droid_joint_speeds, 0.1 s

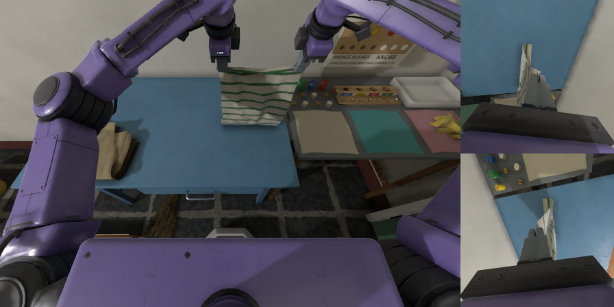R joints 125 42 72 90 -48 -99 -14, 591 -208 1133, 34 -1 -94, -94 0 -34, 3. L joints 100 14 107 75 -59 -125 12, 592 22 1133, 34 -1 -94, 94 0 34, 3. Torso joints 736. Base. Head 0 60. Camera 117 0 1436, 50 0 -87, 0 -100 0

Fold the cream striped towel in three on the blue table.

[0.08, 0.24, -0.08, 0.47, 0.06, -0.02, 0.23, 0.95, -0.02, 0.21, -0.13, 0.48, 0.28, -0.01, 0.33, 0.99, 0.000, 0.000, 0.000, 0.00, 0.00, 0.00]
